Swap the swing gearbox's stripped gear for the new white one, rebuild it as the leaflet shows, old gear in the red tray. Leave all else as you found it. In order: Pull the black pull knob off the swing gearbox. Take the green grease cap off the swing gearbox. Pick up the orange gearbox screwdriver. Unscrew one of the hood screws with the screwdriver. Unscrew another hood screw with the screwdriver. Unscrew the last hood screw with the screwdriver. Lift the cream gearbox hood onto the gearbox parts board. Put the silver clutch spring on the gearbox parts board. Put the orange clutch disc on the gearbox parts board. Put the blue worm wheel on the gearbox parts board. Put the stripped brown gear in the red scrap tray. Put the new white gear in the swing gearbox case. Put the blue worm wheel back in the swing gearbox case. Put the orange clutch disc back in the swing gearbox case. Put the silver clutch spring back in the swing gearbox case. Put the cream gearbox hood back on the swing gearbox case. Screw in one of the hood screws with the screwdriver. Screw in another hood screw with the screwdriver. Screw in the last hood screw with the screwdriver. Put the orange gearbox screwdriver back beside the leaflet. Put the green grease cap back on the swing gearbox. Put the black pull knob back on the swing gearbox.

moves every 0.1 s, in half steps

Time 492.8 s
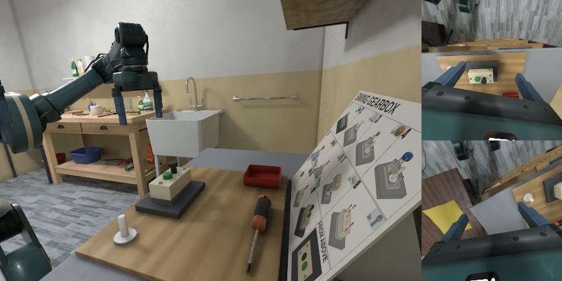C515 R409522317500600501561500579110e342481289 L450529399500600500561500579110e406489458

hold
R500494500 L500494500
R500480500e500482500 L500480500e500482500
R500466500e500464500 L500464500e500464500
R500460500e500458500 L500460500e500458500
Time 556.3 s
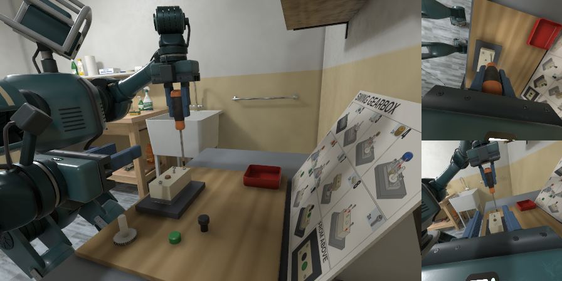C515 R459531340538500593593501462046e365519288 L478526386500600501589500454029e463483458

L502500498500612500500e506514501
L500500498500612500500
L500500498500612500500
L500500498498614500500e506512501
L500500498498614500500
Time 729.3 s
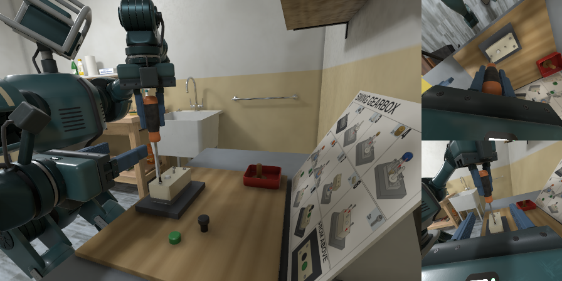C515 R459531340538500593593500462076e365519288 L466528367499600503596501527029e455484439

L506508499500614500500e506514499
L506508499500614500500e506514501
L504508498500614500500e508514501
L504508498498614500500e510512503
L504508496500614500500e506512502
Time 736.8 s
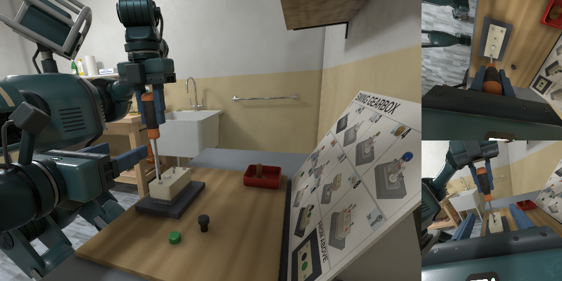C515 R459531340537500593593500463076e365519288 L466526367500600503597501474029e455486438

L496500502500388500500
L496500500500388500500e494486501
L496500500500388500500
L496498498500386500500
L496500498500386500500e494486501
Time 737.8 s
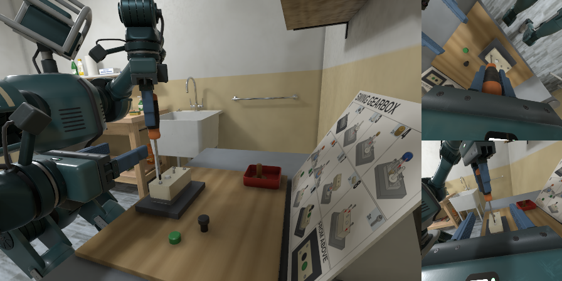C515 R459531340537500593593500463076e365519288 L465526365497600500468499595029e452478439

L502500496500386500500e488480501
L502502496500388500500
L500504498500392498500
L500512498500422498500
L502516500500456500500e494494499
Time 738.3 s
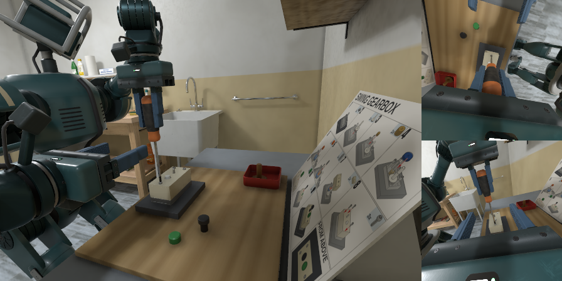C515 R459531340538500593593500462076e365519288 L465528365499600498406500534029e449475439

L502512500500480500500
L500510500500494500500
hold
hold
L498510500502550500500
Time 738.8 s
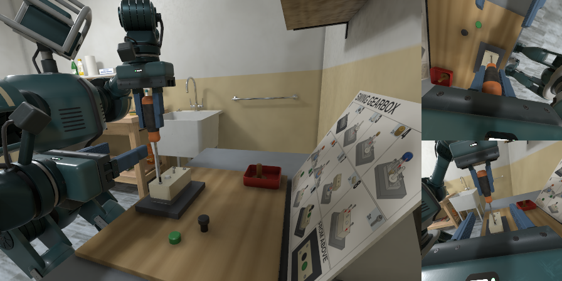C515 R459531340537500593593500463076e365519288 L465528365499600498406500533029e448474439

L498510500502598500500
L498510502500614500500e516520501
L500508504500616502500e514516503
L500508504500616500500e516520501
L502508504500616500500e516522501
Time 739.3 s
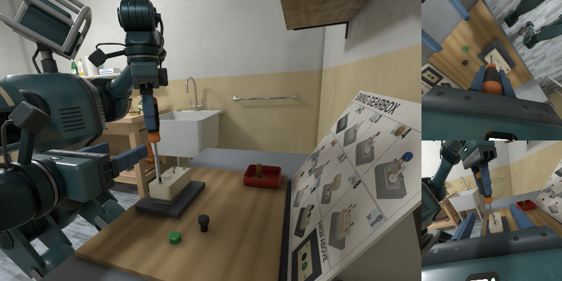C515 R459531340538500593593500462076e365519288 L465528366498600500483500599029e452478439

L502508504500616500500e512520499
L504508504500616502500e510518499
L504508502500616500500e510518497
L504508502500616500500e510518497
L504508502500616500500e510518499
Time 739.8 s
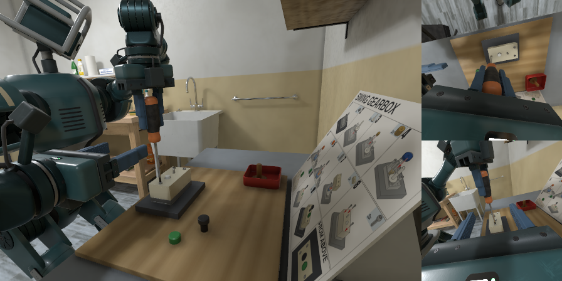C515 R459531340538500593593500462076e365519288 L465528367498600502579500561029e454483439

L506508501500614500500e508516499
L506508501500616502500e506516499
L506508499500616502500e506516499
L504508498500616500500e506514499
L504508498500616500500e508514501
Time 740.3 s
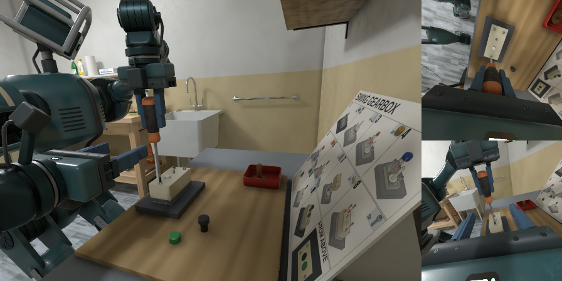C515 R459531340537500593593500463076e365519288 L466528367501600503591501459029e456486438

L504508496500616502500e506514501
L504508496500616502500
L500508496500616500500
L500508496500616500500
L500508496500616502500e506512502
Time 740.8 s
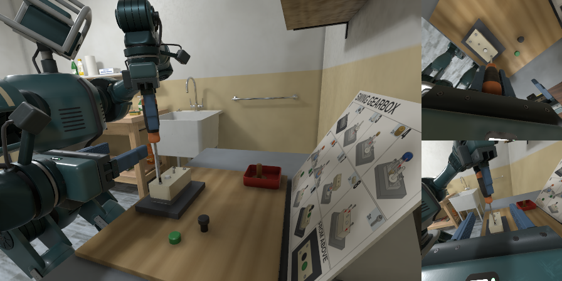C515 R459531340538500593593500462076e365519288 L467528366503600501507501400029e457489438

L500508496500616502500e506508504
L498508496500616502500e506512501
L498508496500610502500e506514499
L498508498500570502500
L500508500500526502500
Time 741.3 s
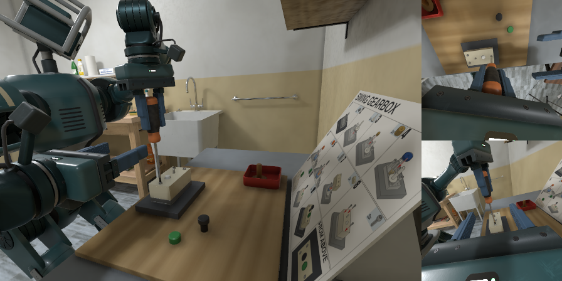C515 R459531340537500593593500463076e365519288 L466528365502600499432500427029e458491438

hold
L500508500502506500500
hold
L500506500500500500500
L502502500500478502500
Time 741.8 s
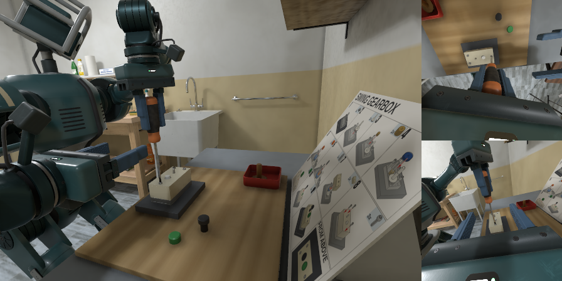C515 R459531340538500593593500462076e365519288 L466528365502600499433500426029e458491438

L502498500500454502500
L502492500500454500500
L500484502500468500500
L500480502498482500500
L500476502
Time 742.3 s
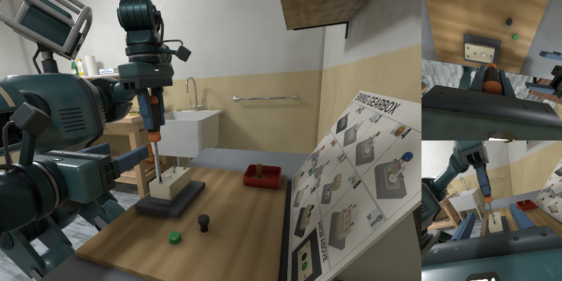C515 R459531340537500593593500463076e365519288 L467527365502600500458501409029e457491438

L498474500498494500500
L498484502500492500500
L502498500502494500500
L502500500502496500500
hold
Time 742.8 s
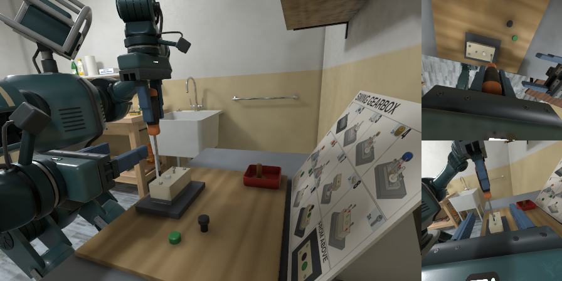C515 R459531340538500593593500462076e365519288 L467524365502600500463501407029e456489437

hold
hold
hold
hold
R503496516500500500470
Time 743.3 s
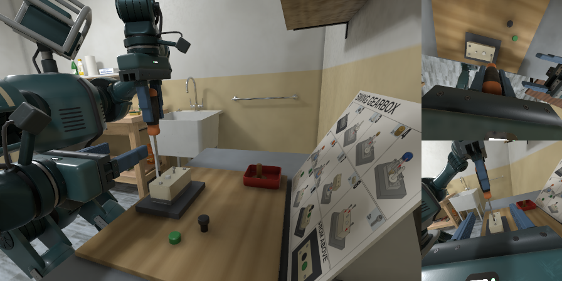C515 R459531340538500593593500462075e365519288 L467524365502600500463501407029e456489437

R507494537
R513490561500498500500
R517486578502498500500
R523488584
R523492580e544506500
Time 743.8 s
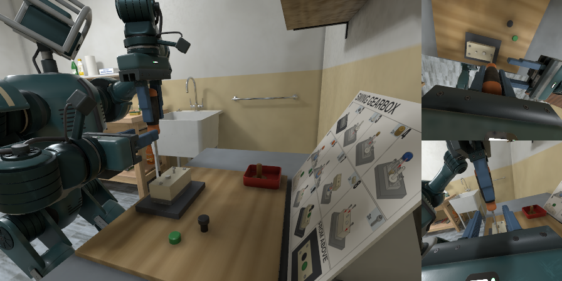C515 R464528360536499593593501464046e371521287 L467524365502600500463501407029e456489437

R521496562
R515498541
R506500521
R501500506
hold
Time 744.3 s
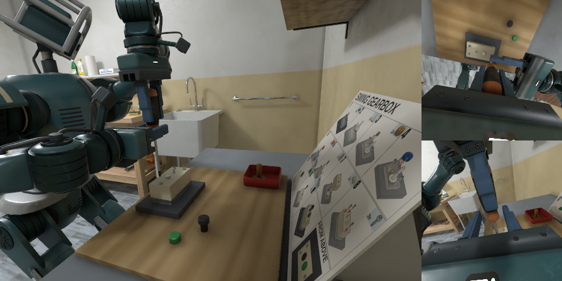C515 R466528367537499593593501463046e378522288 L467524365502600500463501407029e456489437

hold
R500500500500500498460
R500500500500500498460
R500500500500500500460
hold
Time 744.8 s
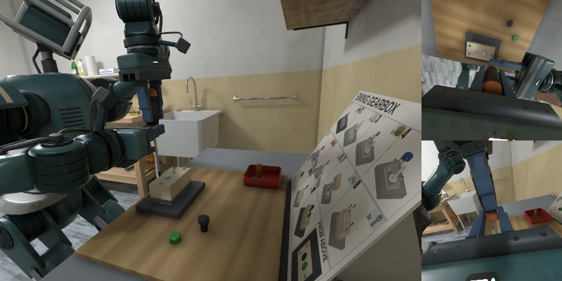C515 R466528367537499593593500463027e378522288 L467524365502600500463501407029e456489437

hold
hold
hold
hold
L502500500500498500521
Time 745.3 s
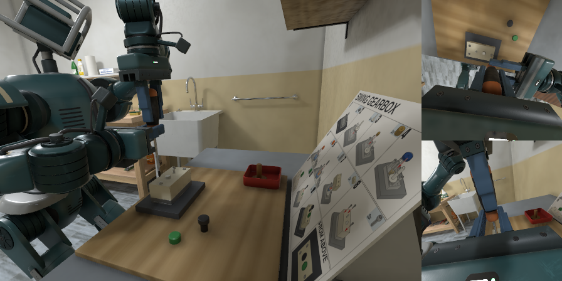C515 R466528367537499593593500463026e378522288 L467524365502600500463501407029e456489437

hold
hold
hold
hold
hold
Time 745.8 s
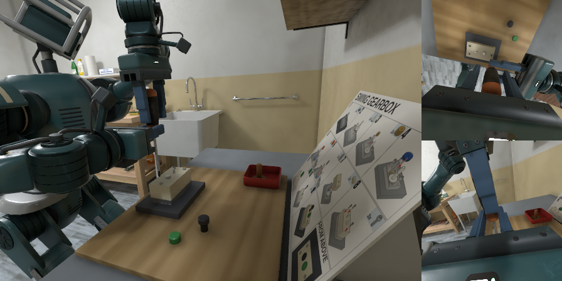C515 R466528367537499593593500463026e378522288 L467524365502600500463501407050e456489437

L498488500
L498470500e486476499
L498444502e472454494
L498416502e457448484
L499414508e459454486
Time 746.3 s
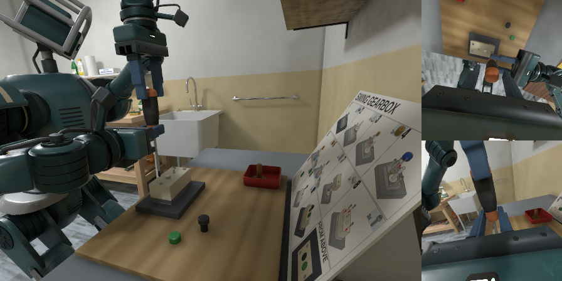C515 R466528367537499593593500463026e378522288 L467509366502600500463501407050e450481435

L502430520e472460502
R506504499496500502500 L512456545e505472539
R516508495490500503500 L524482574e535476581
R529512492483500507500 L530500593e545478604
R539518487475500512500 L532504601500500502500e541488608
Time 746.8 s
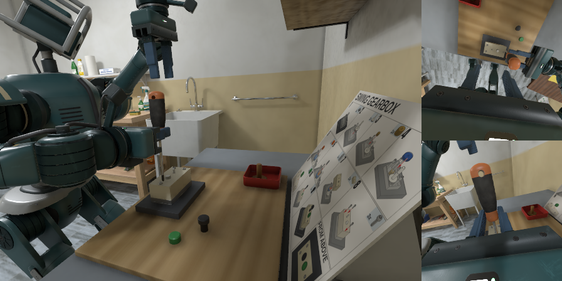C515 R471530366536510593593500464026e380522288 L472502384502600500463501407050e453472449

R548522482467500513500 L530502601e531496603
R552522478465502513500 L530502601e515490602
R550522480467502513500 L530502601e508490597
R548522480467500513500 L530502601500500502500e508502593
R550522480465500513500 L532502601e505508587
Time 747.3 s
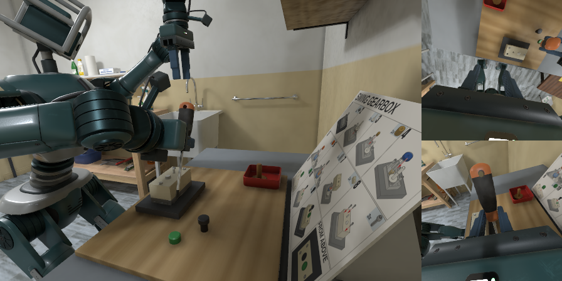C515 R484537360533543584593501463026e394516291 L480503412501600499463499407050e458471478

R550522478465502513500 L532502601502500502500e491500584
R548522478465502513500 L527502587e488498569
R548522476467500513500 L519500564e492502549
R550522476467500513500 L513502539
R548520476467500511500
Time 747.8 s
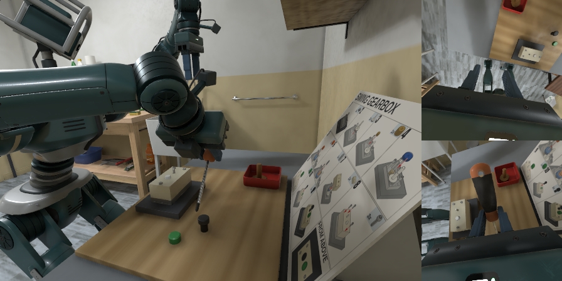C515 R498543354525572565593501463026e411508298 L486503430500600500463500407050e457472495

R546520476465502511500 L500500502
R546522476465502513500
R546526478465500513500
R542534479465500513500
R536542479467500513500
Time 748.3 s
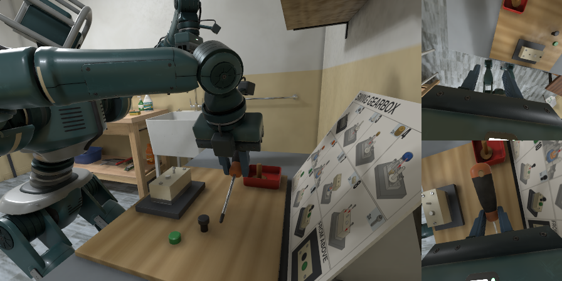C515 R510551347515591538593501462026e427502313 L486503430500600500463500407050e457472495

R532550479467500511500
R530556480465500511500
R530558480465500513500
R527564484469500511500
R519576488477500508500
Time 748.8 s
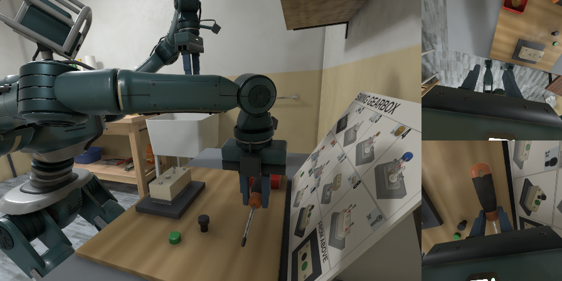C515 R518567342503600509592500462026e441506331 L486503430500600500463500407050e457472495

R511574493486500505500
R506556497
R502532500
R500514500
hold
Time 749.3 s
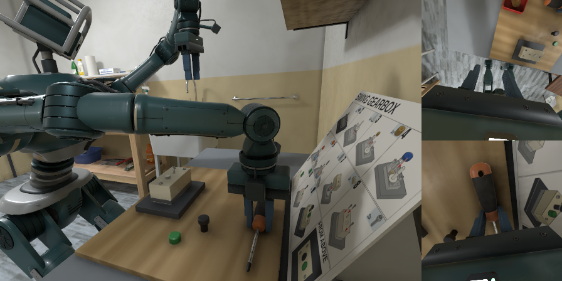C515 R519578341502600504592500462026e444514337 L486503430500600500463500407050e457472495

hold
hold
R500500500500500500518
hold
hold
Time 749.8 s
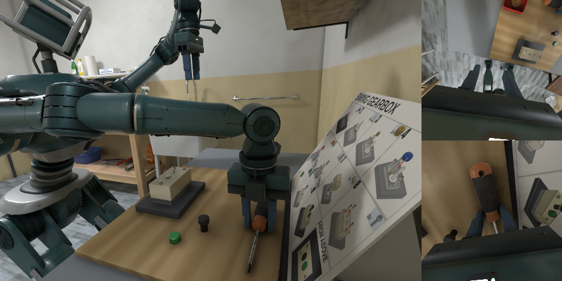C515 R519578341502600505592500462041e444514337 L486503430500600500463500407050e457472495

hold
hold
hold
R500488500
R500468500
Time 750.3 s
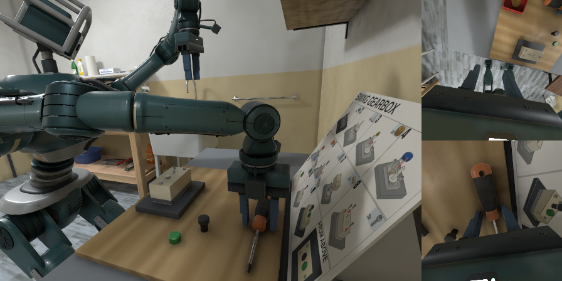C515 R519576341502600504592500462044e444513337 L486503430500600500463500407050e457472495

R492444499
R478422498
R458430494498500502500
R435464490e450446430
R417490489498500502500e438456421
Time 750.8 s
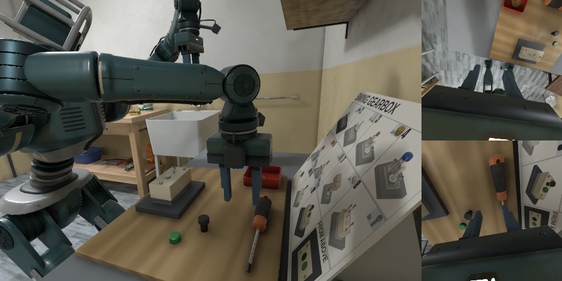C515 R508562340501600503593500462044e436500325 L486503430500600500463500407050e457472495

R403498490498500502500
R397500489496500502500
R407502490498500504500
R422502491498500504500
R440504493
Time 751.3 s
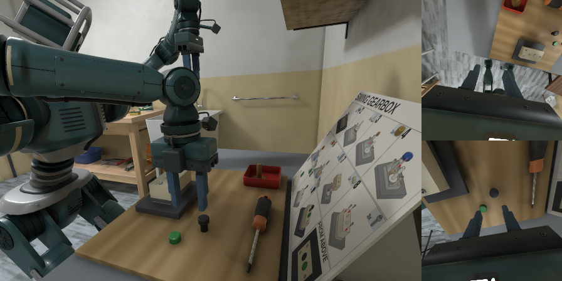C515 R484561338501600500593499462044e418494307 L486503430500600500463500407050e457472495

R452504496
R464510497500500502500
R476514496
R488512499
R496506500
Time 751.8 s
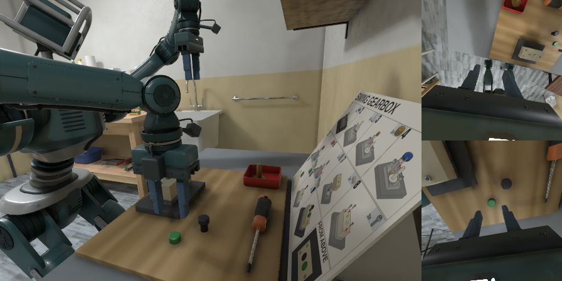C515 R476564337500600500593500462044e412495302 L486503430500600500463500407050e457472495

hold
hold
hold
R500512500500500500496
R500528500
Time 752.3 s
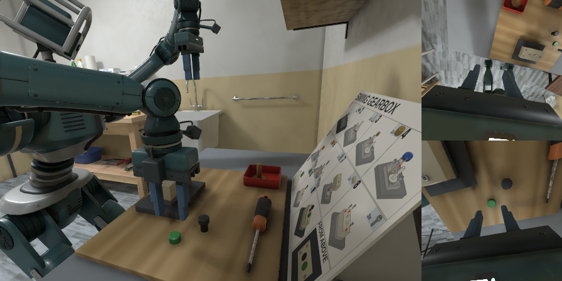C515 R476566337500600499593500462040e412496302 L486503430500600500463500407050e457472495

R500548500e510510503
R498558502
R500550502
R500536500
R500518500500498500500
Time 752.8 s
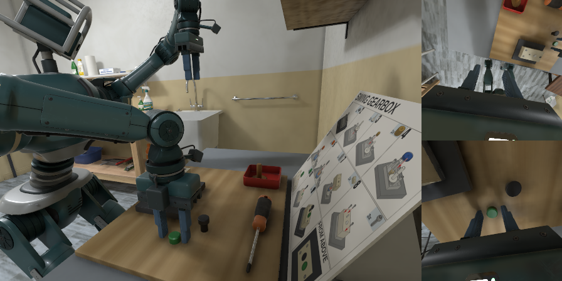C515 R476578337499600499593500462040e415500303 L486503430500600500463500407050e457472495

hold
hold
hold
R500500500500500500460
hold
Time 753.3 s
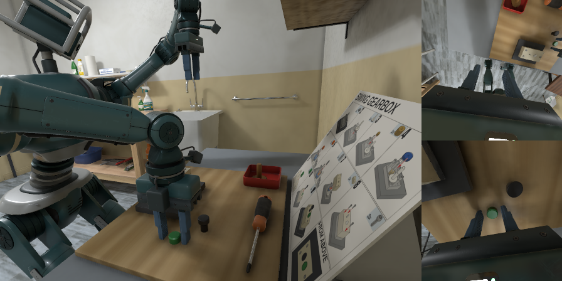C515 R476578337499600499593500463035e415500303 L486503430500600500463500407050e457472495

hold
hold
hold
hold
R500490500
